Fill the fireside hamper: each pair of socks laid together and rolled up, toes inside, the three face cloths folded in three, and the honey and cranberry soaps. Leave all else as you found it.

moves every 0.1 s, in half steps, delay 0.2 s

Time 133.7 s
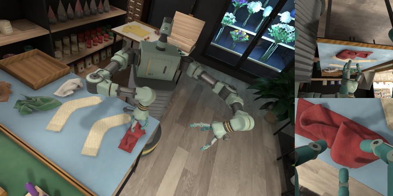C541 R527695397492599486547516587062t500460647i534520647m466519647e462641417 L616677384441579515516530406142t500582647i571459646m429459647e663639445

R523480545489518507500e543474486
R516486531e529478490
hold
R501500506500502500500
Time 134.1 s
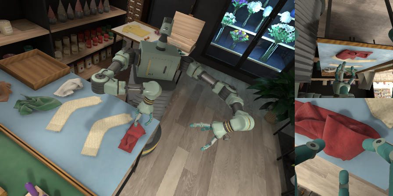C541 R531692405486597480555524580067t500459647i536521647m464521647e469638415 L617678384441579515516530406142t500582647i571459646m429459647e663639445

hold
hold
R505508512491506508500t500498500i502501500m498501500e529490493
R514518524480512517500e561474486
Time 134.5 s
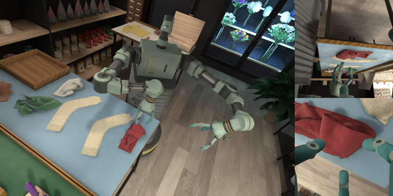C541 R532691407485597479557526578067t500458647i536521647m464521647e471636414 L616678384441579515516530406142t500582647i571459646m429459647e663638445

R520526532472516524500t500498500e595466483
R523526532472518524500e610466487
R521526531472518524500e611470491
R517526530474518522500e609478497
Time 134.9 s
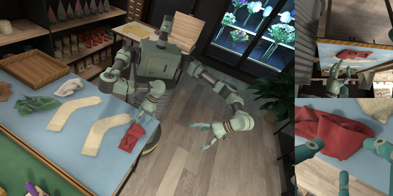C541 R534694410475593471559538571070t500457647i537522647m463522647e481632412 L616678384441579515516530406142t500582647i571459646m429459647e663638445

R509518520482512516500e577488501
hold
hold
hold
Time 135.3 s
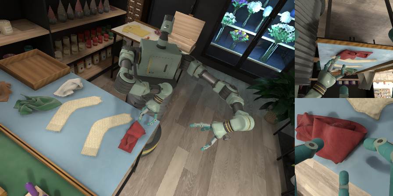C541 R537699414459582461559557557071t500456647i537522647m462522647e500627411 L617678384441579515516530406142t500582647i571459646m429459647e663638445

hold
hold
R499502502
R499508502499500502500
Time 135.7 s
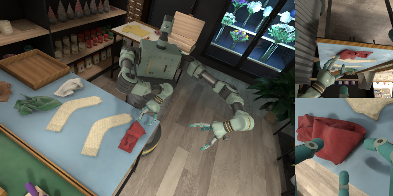C541 R537699414458582461559557557071t500456647i537522647m462522647e501627412 L616677384441579515516530406142t500582647i571459646m429459647e663638445

R497512500
R497512500497500500500e506504499
R497510500497500500500e507500501
R497510500
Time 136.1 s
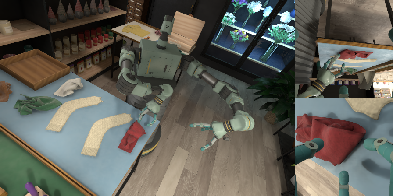C541 R537700414458581460559558557071t500456647i537522647m462522647e502628411 L617678384441579515516530406142t500582647i571459646m429459647e663638445

R497512500499500502500
R497510500499500502500
R496512502
R496512502499500502500e506500499
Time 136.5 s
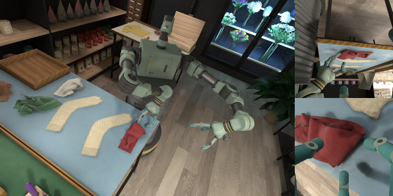C541 R537703414457581459558559556071t500456647i537522647m462522647e503628412 L617678384441579515516530406142t500582647i571459646m429459647e663638445

R496512499499500502500
R496510499496500502500
R497510500
R497510500
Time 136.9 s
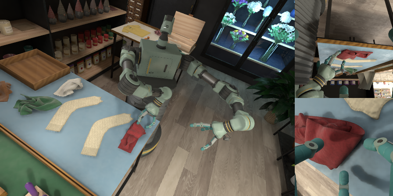C541 R536705413456580458558560555071t500456647i537522647m462522647e504629412 L617677384441579515516530406142t500582647i571459646m429459647e663638445

R497506500
hold
hold
hold
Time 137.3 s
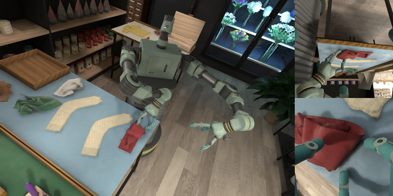C541 R536707413456579457557561555071t500456647i537522647m462522647e505630412 L617678384441579515516530406142t500582647i571459646m429459647e663638445

R494498498503500497500e486494499
R489498494505498494500e473490498
R485498490509498492500e460490498
R482500490509500492500t500504500i496498500m504498500e457494498
R486500491509500492500t500505500i495497500m504497500e460496498
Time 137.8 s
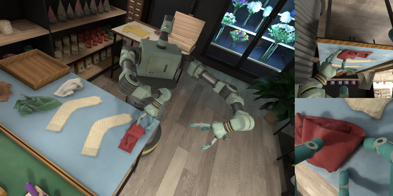C541 R536707412458581459558559556071t500456647i537522647m462522647e503629411 L617678384441579515516530406142t500582647i571459646m429459647e663638445

R488500493506500492500t500502500i499499500m501499500
R492500494506500492500t500505499i493496498m506496499
R491502495505500494500t500510498i488493497m512493497
R491502495505500494500t500513497i485491495m516491495
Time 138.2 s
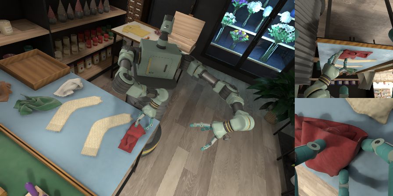C541 R533708411462585463561553559064t500460647i534520647m465520647e496628411 L617677384441579515516530406142t500582647i571459646m429459647e663637445

R489500494504500495500t500511497i487493496m513492496
R491500495504500495500t500509498i490494497m510494497
R491500495504500495500t500507499i493496499m507496499
R491500495t500506499i494497499m505497499
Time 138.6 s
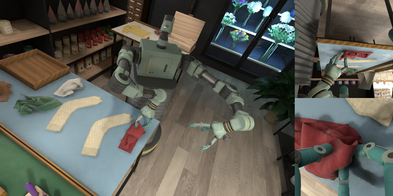C541 R532708410465587466562549561034t500472644i521512643m479512643e491629411 L617678384441579515516530406142t500582647i571459646m429459647e663638445

R491500495503500497500t500505499i495497499m505498499
R491500495504500495500t500505499i495497499m505498499
R491500495504500495500t500505500
R491500495504500495500i496497499m504498500
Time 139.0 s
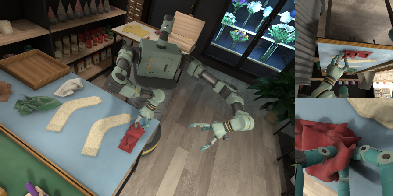C541 R531709408467589468564546562018t500480643i513508642m486508641e488630411 L617678384441579515516530406142t500582647i571459646m429459647e663638445

Rt500504500i496497499m504497500
R494500498t500505499i495497499m504497499
R496500499501500498500t500506498m505497498
R496500499i495496498m505497498
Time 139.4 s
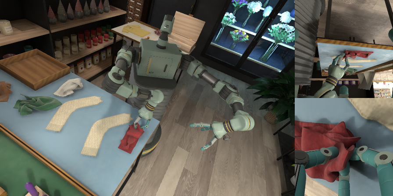C541 R530709407469590470565543563013t500483644i511507642m489507642e484630412 L617677384441579515516530406142t500582647i571459646m429459647e663638445

Rt500506499i494496498
hold
Rm505496498
Rt500507497i493495496m506495497
Rt500507497m507495497
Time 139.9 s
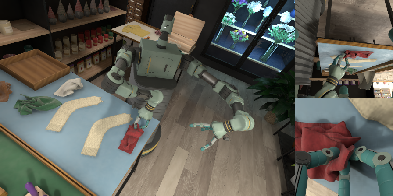C541 R530709407469590470565543563010t500485644i510506643m490507642e483630412 L617678384441579515516530406142t500582647i571459646m429459647e663638445

hold
hold
Ri493495496
hold
Rt500507497
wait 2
R501488506509496492500
R502478510516494484500
R503470513523492478500
R501470514523492478500t500507497
R504470514523490478500i493495496
